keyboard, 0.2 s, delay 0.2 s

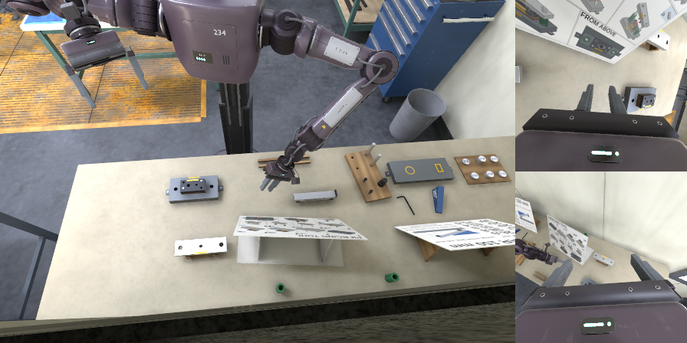R -312 444 442, 39 65 -65, -82 -6 -56, 110. L 53 947 438, -46 83 -31, -85 -51 -12, 28. Base. Camera 1922, 1 88 48, 100 -2 0

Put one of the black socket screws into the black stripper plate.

L> d50 r1 w2 i8 q14 j1
